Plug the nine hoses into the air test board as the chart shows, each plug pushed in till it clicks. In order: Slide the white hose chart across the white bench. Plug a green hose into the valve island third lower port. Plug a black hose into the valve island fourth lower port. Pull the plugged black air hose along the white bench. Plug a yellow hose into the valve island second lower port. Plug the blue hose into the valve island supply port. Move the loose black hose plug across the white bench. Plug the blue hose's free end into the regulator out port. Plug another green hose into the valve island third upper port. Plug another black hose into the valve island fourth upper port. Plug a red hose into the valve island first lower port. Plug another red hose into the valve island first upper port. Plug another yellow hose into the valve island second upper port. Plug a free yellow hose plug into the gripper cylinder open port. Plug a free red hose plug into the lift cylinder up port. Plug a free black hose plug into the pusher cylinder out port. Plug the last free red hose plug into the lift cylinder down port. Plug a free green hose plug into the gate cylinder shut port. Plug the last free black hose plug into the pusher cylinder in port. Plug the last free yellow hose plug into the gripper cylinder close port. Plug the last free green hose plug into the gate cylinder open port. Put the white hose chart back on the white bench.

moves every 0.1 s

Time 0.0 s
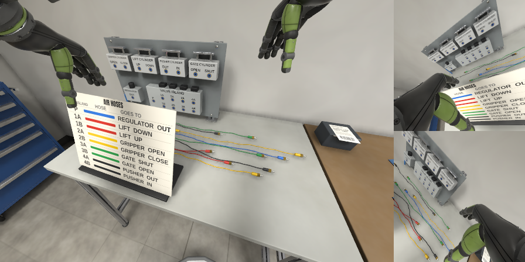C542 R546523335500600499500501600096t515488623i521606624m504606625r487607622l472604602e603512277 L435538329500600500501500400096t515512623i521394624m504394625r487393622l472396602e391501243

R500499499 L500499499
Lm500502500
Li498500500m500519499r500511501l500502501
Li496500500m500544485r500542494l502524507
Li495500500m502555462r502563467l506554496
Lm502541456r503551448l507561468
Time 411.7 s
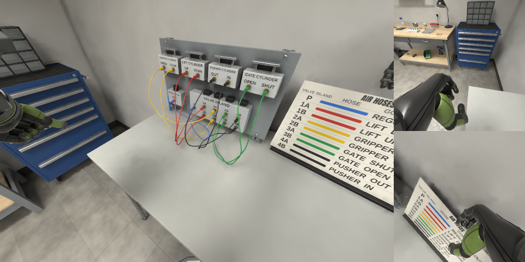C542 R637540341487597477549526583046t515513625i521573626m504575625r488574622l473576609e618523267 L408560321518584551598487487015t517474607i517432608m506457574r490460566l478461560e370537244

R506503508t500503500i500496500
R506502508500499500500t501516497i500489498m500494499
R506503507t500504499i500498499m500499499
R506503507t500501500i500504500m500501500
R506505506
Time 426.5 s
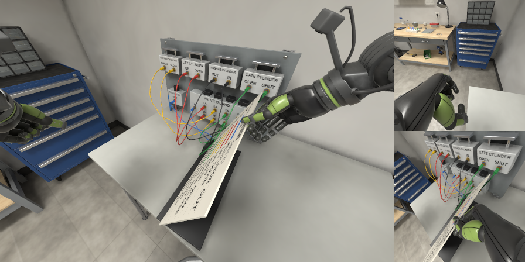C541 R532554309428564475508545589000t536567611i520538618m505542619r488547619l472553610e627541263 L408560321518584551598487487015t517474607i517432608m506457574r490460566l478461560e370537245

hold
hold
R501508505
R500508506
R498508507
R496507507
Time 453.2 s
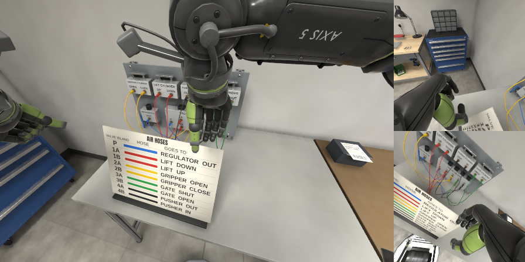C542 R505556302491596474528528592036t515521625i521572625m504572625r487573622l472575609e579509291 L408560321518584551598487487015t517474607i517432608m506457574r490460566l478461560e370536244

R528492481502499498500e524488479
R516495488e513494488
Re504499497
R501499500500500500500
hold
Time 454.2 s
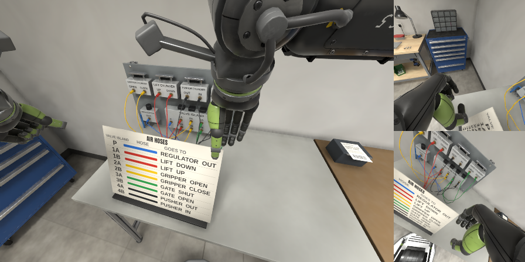C542 R512554297493597476528525593036t515521625i521572625m504572625r487573622l472575609e585506285 L408560321518584551598487487015t517474607i517432608m506457574r490460566l478461560e370536244

hold
hold
hold
hold
hold
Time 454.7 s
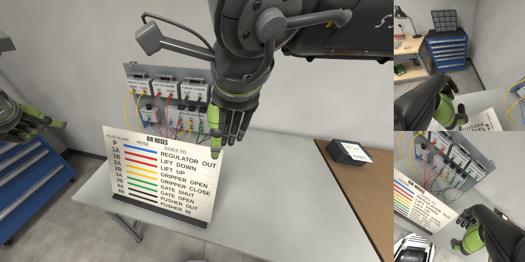C542 R512554297493597476528525593036t515521625i521572625m504572625r487573622l472575609e585506285 L408560321518584551598487487015t517474607i517432608m506457574r490460566l478461560e370536244

done
